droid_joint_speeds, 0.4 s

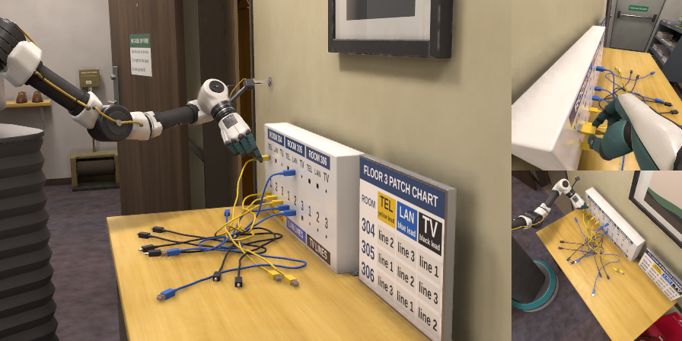R joints 45 8 52 -40 -94 129, 584 -456 169, 41 -31 -86, -63 -78 -2, 5, tips 13 34 124, 16 62 126, 7 45 63, -10 43 56, -22 42 51. Torso joints 444. Base. Camera -727 -1791 496, 68 70 -19, 71 -70 -2

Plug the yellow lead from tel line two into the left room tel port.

[-0.20, -0.01, 0.31, -0.06, 0.02, -0.11, 0.90, 0.002, -0.006, 0.000, 0.000, 0.004, 0.000, 0.000, -0.003, 0.010, 0.001, -0.002, 0.008, -0.002, 0.001, 0.003, 0.000, 0.000, 0.000, 0.000]
